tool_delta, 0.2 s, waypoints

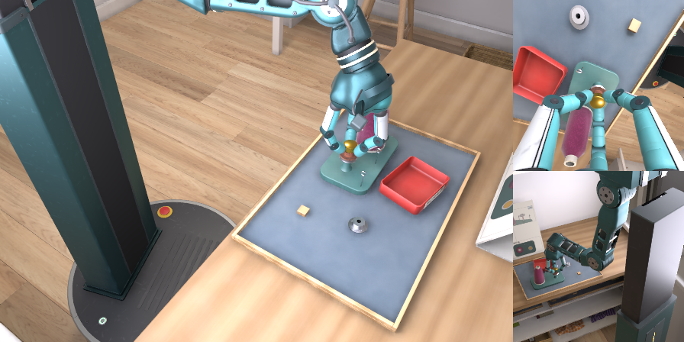R 159 521 572, -1 100 1, -74 -1 67, 17, tips 0 -19 152, 14 8 152, -14 8 152. Base. Camera 1368, 0 72 70, 100 1 0

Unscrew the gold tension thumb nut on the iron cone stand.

R501498498501500474485t500510495i489494494m513494493 B500500500
